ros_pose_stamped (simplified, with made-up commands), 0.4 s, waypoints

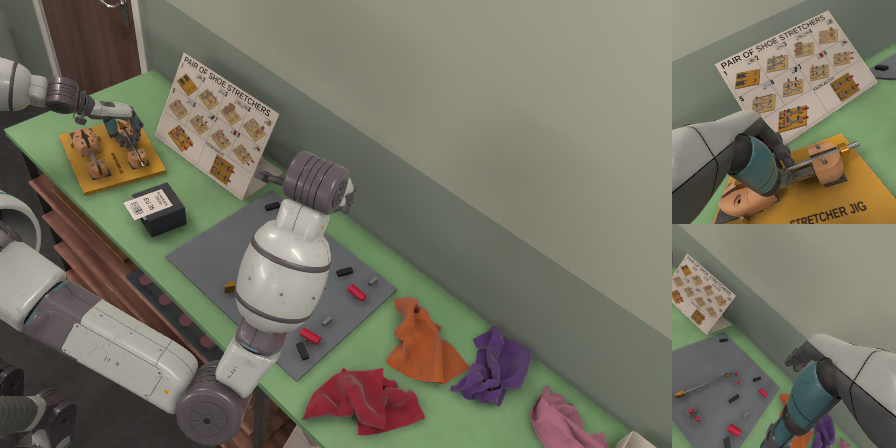R 465 -672 458, 0 0 -100, 100 0 0, 119, tips 21 -14 152, 30 130 154, 6 130 155. L 776 147 57, 9 -20 -98, -91 39 -17, 2, tips 21 -46 153, 33 -67 154, 9 -71 152. Base. Camera -249 -946 1303, 64 22 -74, 45 -88 13
right_pose: {position: {x: 0.4653, y: -0.6721, z: 0.4583}, orientation: {x: 0.707, y: 0.707, z: 0.001, w: 0.000}}
right_gripper: {position: 0.1190}
right_thumb: {thumb_x: 0.0213, thumb_y: -0.0136, thumb_z: 0.1519}
right_index: {index_x: 0.0300, index_y: 0.1296, index_z: 0.1536}
right_middle: {middle_x: 0.0057, middle_y: 0.1303, middle_z: 0.1545}
left_pose: {position: {x: 0.7765, y: 0.1473, z: 0.0573}, orientation: {x: 0.541, y: -0.834, z: 0.109, w: 0.015}}
left_gripper: {position: 0.0023}
left_thumb: {thumb_x: 0.0208, thumb_y: -0.0462, thumb_z: 0.1532}
left_index: {index_x: 0.0332, index_y: -0.0668, index_z: 0.1543}
left_middle: {middle_x: 0.0090, middle_y: -0.0710, middle_z: 0.1523}
base: {forward: 0.0000, left: 0.0000, turn_left: 0.000}

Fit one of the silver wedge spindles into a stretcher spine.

right_pose: {position: {x: 0.4652, y: -0.6721, z: 0.4584}, orientation: {x: 0.707, y: 0.707, z: 0.001, w: 0.000}}
right_thumb: {thumb_x: 0.0212, thumb_y: -0.0135, thumb_z: 0.1519}
left_pose: {position: {x: 0.7769, y: 0.1469, z: 0.0456}, orientation: {x: 0.540, y: -0.835, z: 0.102, w: -0.001}}
left_gripper: {position: 0.0000}
left_thumb: {thumb_x: 0.0253, thumb_y: -0.0637, thumb_z: 0.1471}
left_index: {index_x: 0.0301, index_y: -0.0541, index_z: 0.1489}
left_middle: {middle_x: 0.0079, middle_y: -0.0637, middle_z: 0.1491}
base: {forward: 0.0001, left: -0.0001, turn_left: 0.000}
